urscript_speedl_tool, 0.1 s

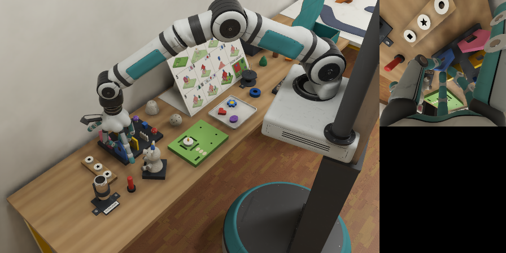R -248 992 940, 0 100 0, 67 0 75, 21, tips 0 -18 146, 112 -36 129, 11 15 146, -11 15 146, -111 -36 131. Base. Camera 1083, 0 70 72, 100 0 0

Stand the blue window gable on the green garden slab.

speedl(in_tool([-0.001, -0.003, 0.039, 0.00, 0.00, 0.00]), a=5)
rq_move(236)
set_thumb([0.000, 0.000, 0.000])
set_index([0.000, 0.000, 0.000])
set_middle([0.000, 0.000, 0.000])
set_ring([0.000, 0.000, 0.000])
set_little([0.000, 0.000, 0.000])
set_base([0.000, 0.000, 0.00])
